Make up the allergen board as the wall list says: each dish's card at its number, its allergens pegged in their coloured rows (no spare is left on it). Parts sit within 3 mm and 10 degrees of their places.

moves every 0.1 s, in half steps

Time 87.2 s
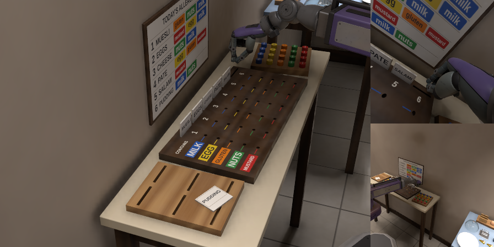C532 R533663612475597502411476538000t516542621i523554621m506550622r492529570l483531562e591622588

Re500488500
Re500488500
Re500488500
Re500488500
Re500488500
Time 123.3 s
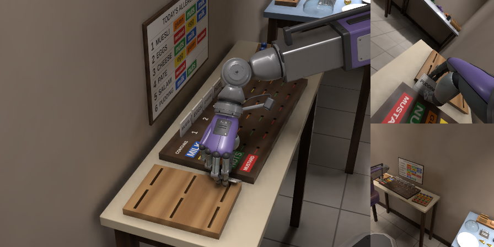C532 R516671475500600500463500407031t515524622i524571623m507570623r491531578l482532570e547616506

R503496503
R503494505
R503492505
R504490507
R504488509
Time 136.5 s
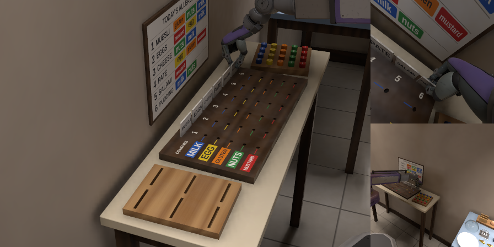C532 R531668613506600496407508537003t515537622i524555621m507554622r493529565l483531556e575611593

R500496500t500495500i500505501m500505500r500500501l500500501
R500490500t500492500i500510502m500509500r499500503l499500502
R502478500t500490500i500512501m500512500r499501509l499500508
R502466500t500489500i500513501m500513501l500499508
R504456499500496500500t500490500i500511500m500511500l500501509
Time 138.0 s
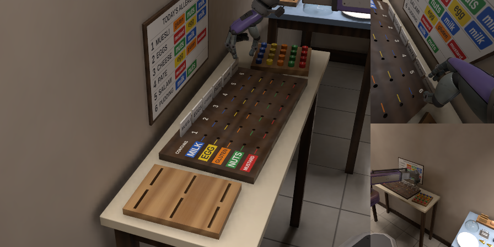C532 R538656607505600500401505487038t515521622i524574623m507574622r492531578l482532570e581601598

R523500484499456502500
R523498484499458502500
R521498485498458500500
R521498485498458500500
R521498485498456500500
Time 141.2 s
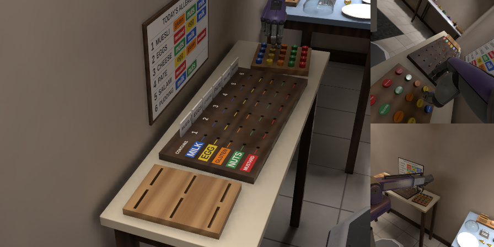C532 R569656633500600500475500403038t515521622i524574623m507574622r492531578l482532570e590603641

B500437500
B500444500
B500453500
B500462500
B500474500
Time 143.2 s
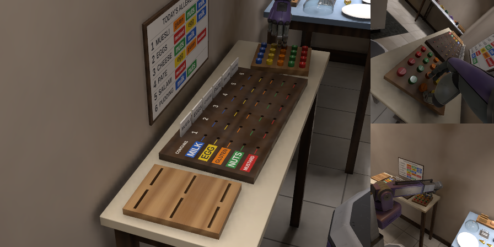C532 R577667657500600500476500403038t515521622i524574623m507574622r492531578l482532570e599612669

hold
R502500500
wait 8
R502496500
R504494501
R507488502
R510486506
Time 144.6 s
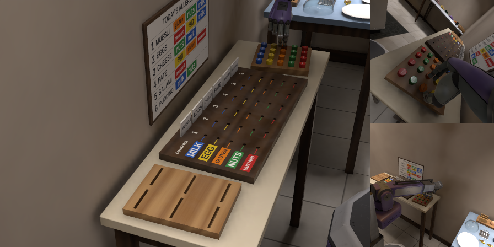C532 R578666657500600500476500403038t515521622i524574623m507574622r492531578l482532570e600612669

R510492506
R510500506500502500500
R507508504
R505510503
R502508501
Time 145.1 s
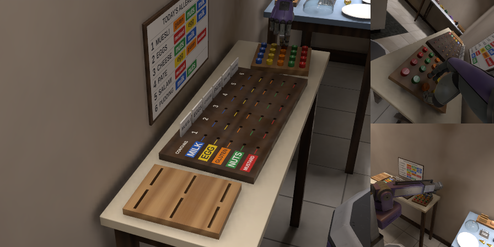C532 R580667658500600500476500403038t515521622i524574623m507574622r492531578l482532570e601612669

hold
hold
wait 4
R502504500t500503500i500497500m500498500
R502510501t500505500i500496500m500496500
R502518501
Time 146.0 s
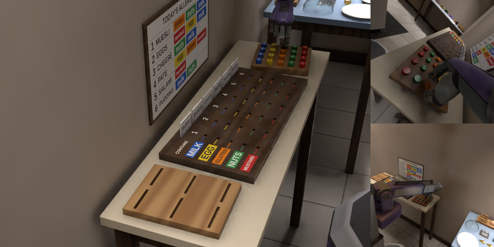C532 R580668658500600500476500403032t515524622i524571623m507571622r492531578l482532570e601613670

R502520501500500498500t500504500i500496500m500496500
R502516500t500504500i500496500m500496500
R502510500i500496500
Rt500504500i500496500m500496500
Rt500504500i500496500m500496500
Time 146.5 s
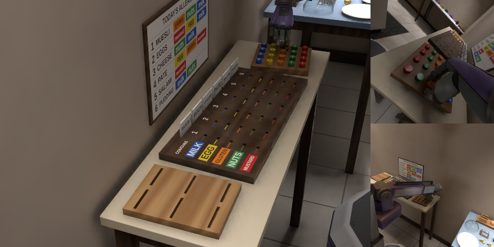C532 R580671658501600500476500403021t515529622i524566623m507566622r492531578l482532570e601616670

Rt500504500i500496500m500496501
Rt500504500i500496500m500496501
Rt500504500i500496499m500495500
Rt499500500i500496499m499500500
Rt500502499i500501500m499498499
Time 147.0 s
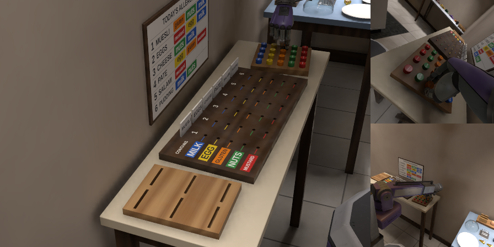C532 R580671658501600500476500403016t515531622i524561622m506563623r492531578l482532570e601616670

Rt500507498i499499500m499496498r500500499
Rt501512496i499496499m500493497r500499496l501499497
Rt501515495i499493499m500492497l502499496
Rm500492497r500499496
Rr500499496l502500496
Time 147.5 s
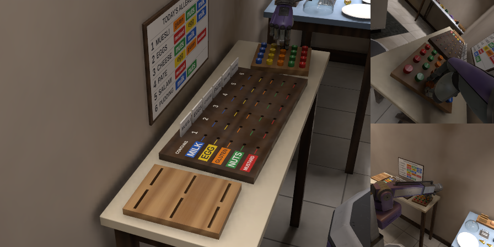C532 R580671658501600500476500403013t515533622i524560622m506562623r492530575l483531566e601616670

Rr500499496l501499496
Rr500499496l501499496
Rr500499496l501499496
Rr500499496
Rr500499496l500500498
Rr500499496l500501498
hold
Rr500500496l500501499
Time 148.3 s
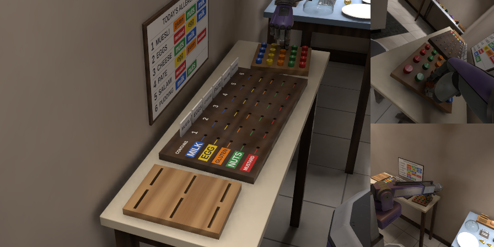C532 R580671658501600500476500403013t515533622i524560622m506562623r492528566l483531558e601616670

hold
R500498500
R500494500
R502482500t500511496i499496499m500493498r499501498l501500500
R502466500t500509497i499497499m500494498
R499456494
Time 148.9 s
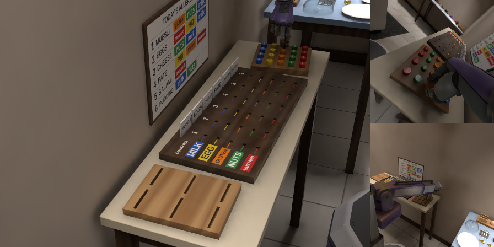C532 R580667658501600500476500403013t515533622i524560622m506562623r492529565l483531557e601614670

R494456483r500500498
R486466460502502500500
R478478433504502499500
R468490409504502499500
R461496392504504499500
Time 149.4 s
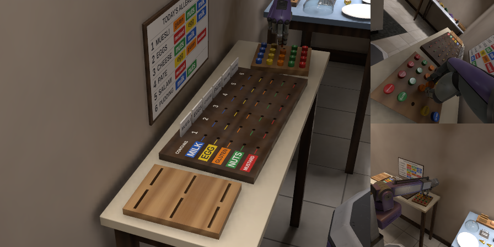C532 R575662644502600502474503403014t515533622i524560622m506562623r492529564l483531557e598607659

R458498387504504501500
R458498385504504501500t501512496i499496499
R457498383504504499500t501513496i499495499m500493497
R458500385504504499500m500492497
R458500387504504499500
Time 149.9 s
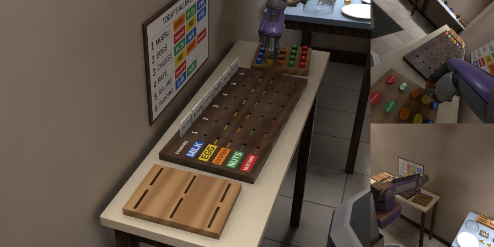C532 R564662617503600507471508405013t515533622i523560622m507562623r492529564l483531557e591606634

R458500385504504501500t501513495m499492497
R458498385504506501500
R459498384504506499500
R458498385504504499500
R458498385504504499500
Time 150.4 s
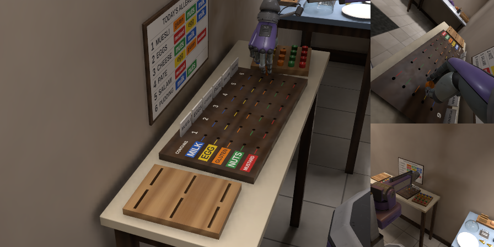C532 R554662590505599512468512406013t515533622i523560622m506562623r492529564l483531557e583605610

R455498383
R457498383502504500500
R458500385504504499500
R458498385504506499500
R456498385504504499500
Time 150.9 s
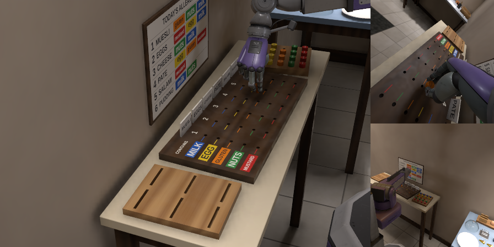C532 R544662562507599515465516408013t515533622i523560622m506562623r492529564l483531557e573604585

R456498385504504499500
R456500387504504501500
R458498387504504501500
R458498387504504499500
R458498387504504499500
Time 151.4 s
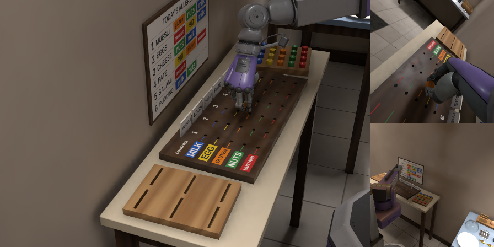C532 R533662535509598519462521410013t515533622i523560622m506562623r492529564l483531557e562604560

R459498391502504500500
R462498394502504500500
R466498410502504500500
R474498426502504500500t500511497i499496499m500493498
R481504449t500509497m500494498
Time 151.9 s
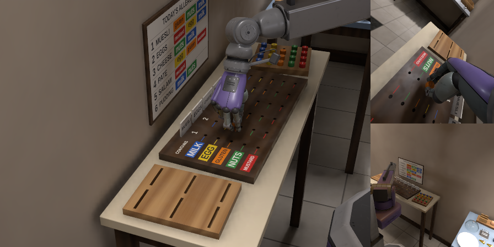C532 R525662513510597522460524412013t515533622i523560622m506562623r492529564l483531557e552604538

R491516471i499497499
R497524488500500500500
R500524498
R500518500
R502510501
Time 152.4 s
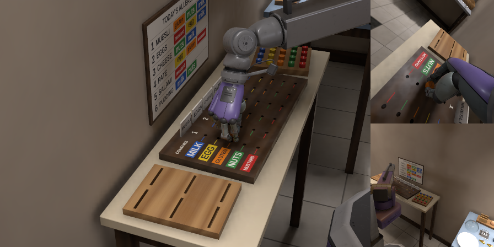C532 R524667510511597522460524412014t515532622i523560622m506562623r492529564l483531557e550608534

hold
hold
R500498502
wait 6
R502496501
hold
hold
hold
R500494502
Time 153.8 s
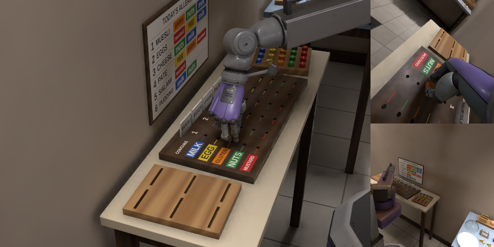C532 R524667510510597522460524412014t515532622i523560622m506562623r492529564l483531557e550608534

R501488504
R499476506
R500470508498502500500
R497472511496502501500
R493482514496502501500
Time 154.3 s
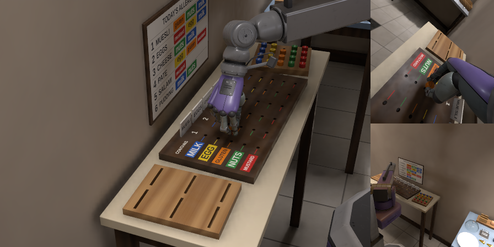C532 R523662512510597520459523412014t515532622i523560622m506562623r492529564l483531557e550605536

R495500514
R498518509
R499526504
R500522502
R500514502
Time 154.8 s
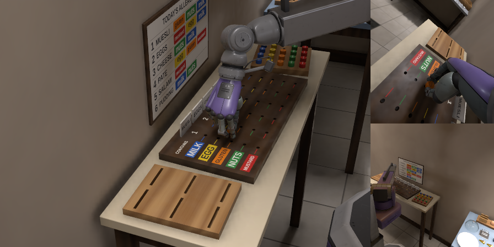C532 R522666513510597520458522412014t515532622i523560622m506562623r492529564l483531557e549608538

hold
hold
R502498501
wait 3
R502502500499502502500
R501504498497502503500
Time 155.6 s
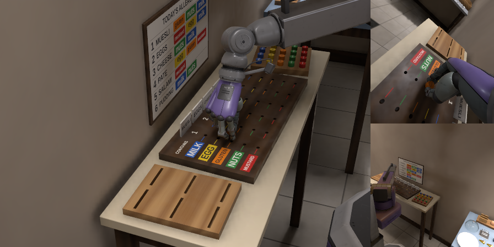C532 R522668513510598519458522412014t515532622i523560622m506562623r492529564l483531557e549609538

R501506498
R500502498
R500502498
R499500496498500500500
R500500498496500501500
